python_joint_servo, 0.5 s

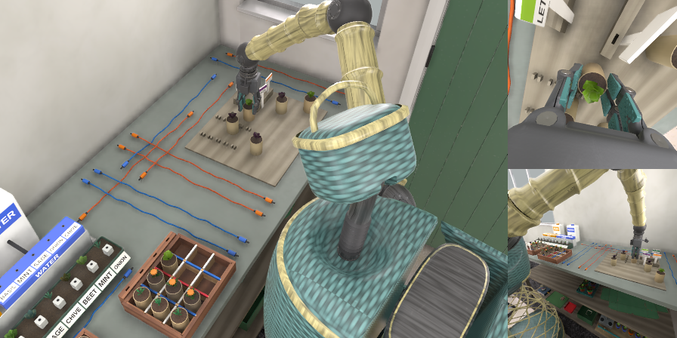R joints 133 39 1 85 -37 -47 -111, 765 -587 873, 0 0 -100, -95 -33 0, 44. Torso joints 613. Base. Camera -104 493 2060, 41 -53 -75, -78 -62 1
arm.servo_j([2.314, 0.676, 0.025, 1.486, -0.651, -0.829, -1.945])
arm.gripper.move(0.044)
torso.move(0.613)
base.move(0.000, 0.000, 0.000)

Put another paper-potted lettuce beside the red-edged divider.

arm.servo_j([2.405, 0.665, 0.012, 1.513, -0.650, -0.890, -1.960])
arm.gripper.move(0.042)
